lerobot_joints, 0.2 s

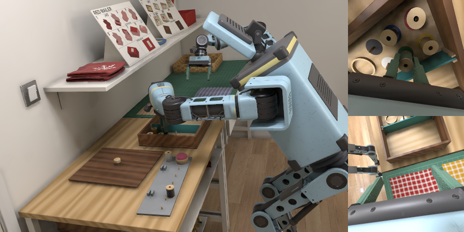R joints -14 125 48 93 145 -71 -72, 529 -278 212, -2 56 -83, 100 4 0, 110. L joints 120 13 -87 71 -94 91 -73, 601 55 53, 0 0 -100, 76 -65 0, 28. Torso joints 306. Base. Camera -147 1464 749, 41 -83 -37, -91 -40 -11
{"right_j1.pos": -14.2, "right_j2.pos": 124.9, "right_j3.pos": 47.9, "right_j4.pos": 92.7, "right_j5.pos": 144.8, "right_j6.pos": -70.8, "right_j7.pos": -71.9, "right_grip.pos": 100, "left_j1.pos": 119.5, "left_j2.pos": 13.1, "left_j3.pos": -86.8, "left_j4.pos": 70.9, "left_j5.pos": -94.4, "left_j6.pos": 90.7, "left_j7.pos": -72.6, "left_grip.pos": 26, "t1.pos": 306.3, "forward.pos": 0.0, "left.pos": 0.0, "turn_left.pos": 0.0}

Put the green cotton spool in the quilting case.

{"right_j1.pos": -14.2, "right_j2.pos": 124.9, "right_j3.pos": 47.9, "right_j4.pos": 92.7, "right_j5.pos": 144.8, "right_j6.pos": -70.8, "right_j7.pos": -71.9, "right_grip.pos": 100, "left_j1.pos": 118.7, "left_j2.pos": 13.1, "left_j3.pos": -87.2, "left_j4.pos": 70.8, "left_j5.pos": -95.0, "left_j6.pos": 89.9, "left_j7.pos": -72.6, "left_grip.pos": 20, "t1.pos": 306.3, "forward.pos": 0.0, "left.pos": -0.1, "turn_left.pos": 0.0}
